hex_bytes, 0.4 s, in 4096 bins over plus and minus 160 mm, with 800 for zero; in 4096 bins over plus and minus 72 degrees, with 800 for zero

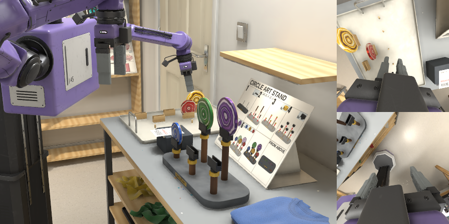R -134 236 1047, 0 100 0, -23 0 -97, 94. L 97 490 1903, 19 98 -2, -8 -1 -100, 24. Base. Camera 665, 0 30 95, 100 0 0

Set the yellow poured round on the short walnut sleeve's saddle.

80080080080080080000089F27F8E7868848648BF1800800800
